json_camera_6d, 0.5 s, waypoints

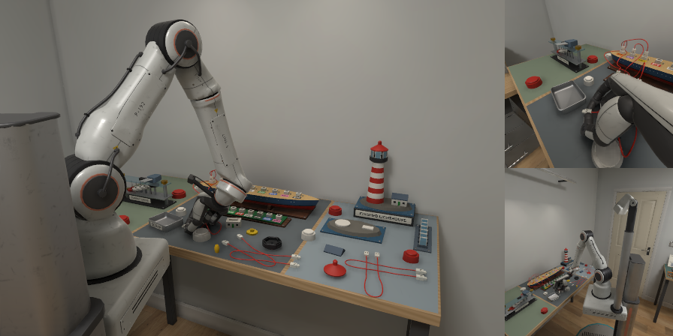R -221 207 1183, -56 80 21, -6 -29 95, 0, tips 24 53 154, 26 80 157, 9 65 87, -14 62 78, -32 60 70. Base. Camera 534, -2 -96 -29
{"arm": {"position": [-0.221, 0.207, 1.183], "rotation": [-0.824, -0.527, -0.210, -0.058, -0.291, 0.955], "gripper": 0.000, "thumb": [0.024, 0.053, 0.154], "index": [0.026, 0.080, 0.157], "middle": [0.009, 0.065, 0.087], "ring": [-0.014, 0.062, 0.078], "little": [-0.032, 0.060, 0.070]}, "base": [0.000, 0.000, 0.000]}

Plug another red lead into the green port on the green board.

{"arm": {"position": [-0.222, 0.209, 1.183], "rotation": [-0.824, -0.526, -0.211, -0.058, -0.292, 0.955], "gripper": 0.000, "thumb": [0.026, 0.069, 0.146], "index": [0.029, 0.066, 0.148], "middle": [0.009, 0.063, 0.093], "ring": [-0.014, 0.061, 0.081], "little": [-0.031, 0.059, 0.074]}, "base": [0.000, 0.000, 0.000]}
